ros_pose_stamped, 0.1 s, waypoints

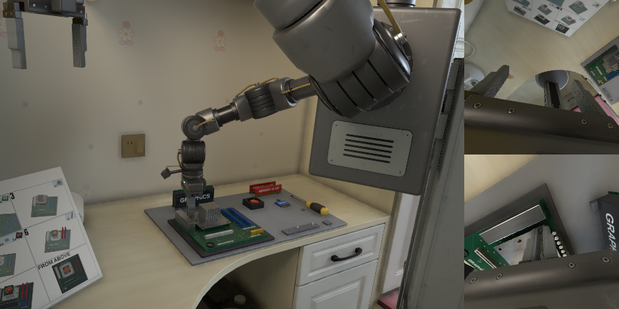R 584 -235 813, 0 0 -100, 69 -73 0, 7. L 556 310 1306, 0 0 -100, 0 -100 0, 110. Base. Camera 9 787 1351, 38 -88 -27, -91 -41 7
right_pose: {position: {x: 0.5839, y: -0.2354, z: 0.8132}, orientation: {x: 0.929, y: 0.370, z: -0.001, w: 0.001}}
right_gripper: {position: 0.0071}
left_pose: {position: {x: 0.5558, y: 0.3097, z: 1.3064}, orientation: {x: 1.000, y: 0.000, z: 0.000, w: 0.000}}
left_gripper: {position: 0.1100}
base: {forward: 0.0000, left: 0.0000, turn_left: 0.000}

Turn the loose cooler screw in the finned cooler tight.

right_pose: {position: {x: 0.5843, y: -0.2355, z: 0.8127}, orientation: {x: 0.978, y: 0.209, z: -0.002, w: 0.001}}
right_gripper: {position: 0.0002}
